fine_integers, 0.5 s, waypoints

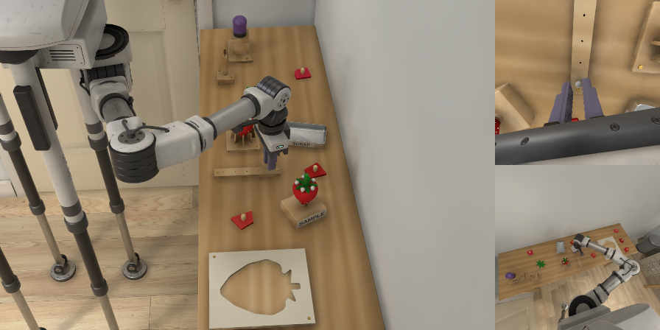R 636 -100 44, -1 0 -100, -36 93 1, 16. Base. Camera 603 -1155 1133, -2 69 -72, 100 2 -1
63569,-10026,4417,5667,-30798,-66,1569,0,0,0

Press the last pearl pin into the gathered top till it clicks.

63441,-9969,3144,5674,-30798,-67,1569,3,-11,0
